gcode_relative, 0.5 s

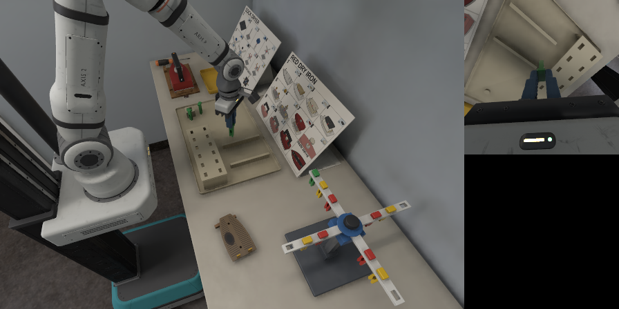R 472 81 204, -1 1 -100, -72 -69 0, 13. Base. Camera 306 -519 811, 16 60 -78, 95 -31 -4

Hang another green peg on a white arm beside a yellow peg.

G91 G1 X1.9 Y-141.1 Z33.1 A0.5 B0.1 C14.2 S0.0
